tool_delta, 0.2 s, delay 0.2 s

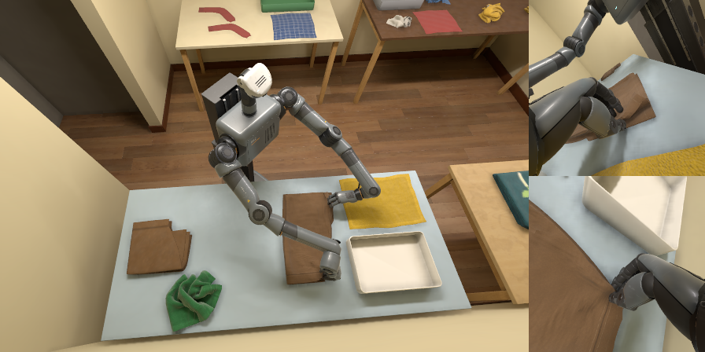R 283 1295 163, -40 91 -3, 91 40 -14, 2, tips 17 38 124, 24 56 125, 6 56 124, -13 55 121. L 371 1300 529, -44 90 -4, 88 44 17, 14, tips 17 -32 124, 25 -62 124, 6 -62 124, -14 -62 121. Base. Camera 1329, 0 88 47, 100 0 0

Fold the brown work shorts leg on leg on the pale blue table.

R500504498499500500516t501492499i501508500m500509500r499509500 L501502499497500500513t500506500i501493500m500493500r499493500 B500500500
